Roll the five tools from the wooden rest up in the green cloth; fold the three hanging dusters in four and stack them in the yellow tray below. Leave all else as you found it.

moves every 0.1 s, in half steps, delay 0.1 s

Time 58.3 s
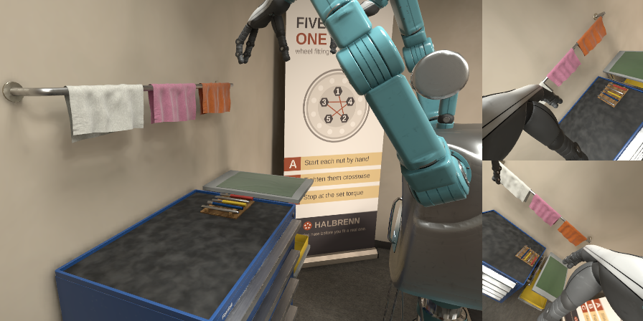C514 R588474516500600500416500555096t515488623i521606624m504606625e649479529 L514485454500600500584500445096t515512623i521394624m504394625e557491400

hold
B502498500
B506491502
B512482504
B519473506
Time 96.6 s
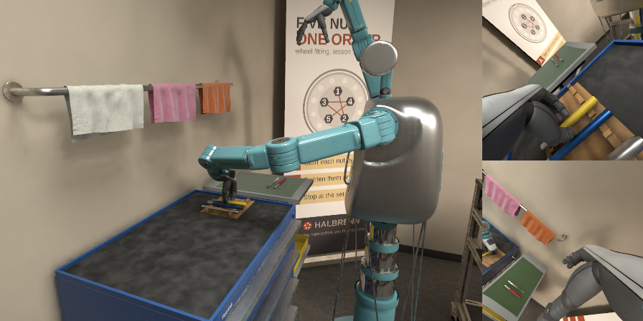C514 R575459598500600500411500546096t515488623i521606624m504606625e635465615 L487611539500600500459500409021t515471624i521436625m504435625e530552479

hold
Lt500495500i500503500m500505500
hold
Li500503500
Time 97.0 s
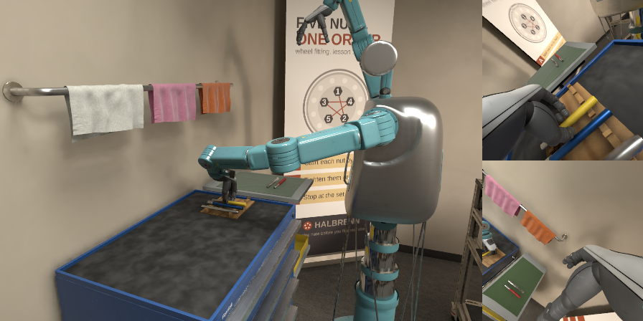C514 R575459598500600500411500546096t515488623i521606624m504606625e635465615 L487611540500600500459500409018t515470624i521437625m504437625e530552479

Lt500496500i500504500m500505500
Lt500501500m499500500
Li500504501
Lt500498499i500499500m500501499
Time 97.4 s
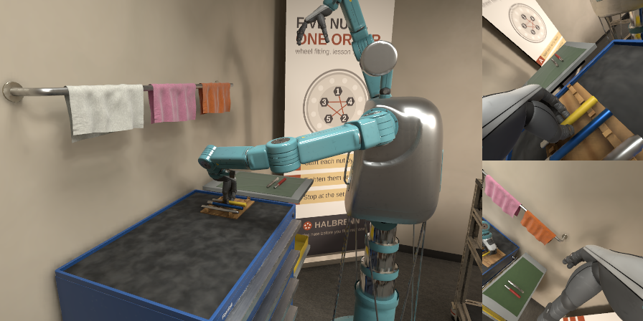C514 R575459598500600500411500546096t515488623i521606624m504606625e635465615 L487611540500600500459500409013t515468625i521440625m504440626e530552479

Lt501490498i499503499m500504499
Lt502484495i499507497m501506498
Lt502480494i499511496m500507498
Lt501482494m501507497
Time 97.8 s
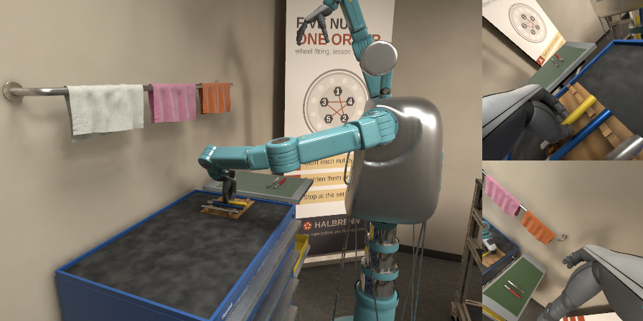C514 R575459598500600500411500546096t515488623i521606624m504606625e635465615 L487611540500600500459500409010t516466624i521440625m504441625e530552479

Lt501483494i500512495
hold
Lm500508497
hold
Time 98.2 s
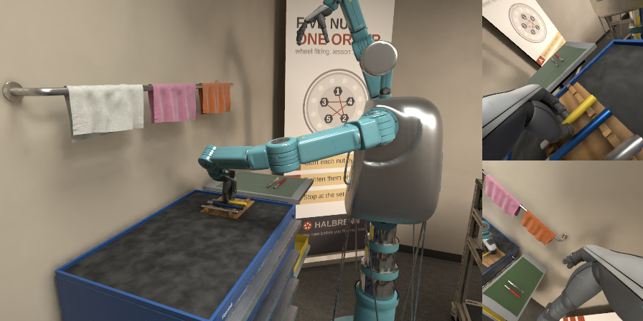C514 R575459598500600500411500546096t515488623i521606624m504606625e635465615 L487611540500600500459500409010t516466624i522441625m505441625e530552479

L500498500
L500492500
L500482500
L500470500
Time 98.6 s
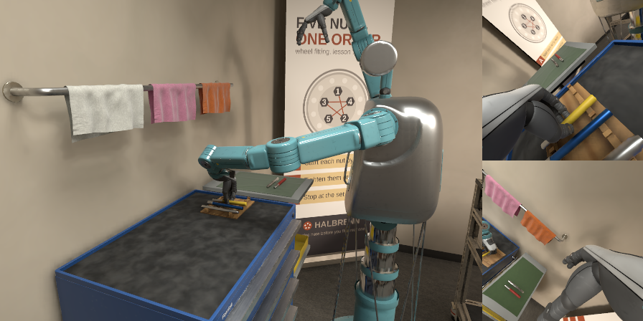C514 R575459598500600500411500546096t515488623i521606624m504606625e635465615 L487610540500600500459500409010t515466624i522441625m504441626e530551479

L501460502
L502454505500498500500
L508456512500492500500
L515466524500486500500
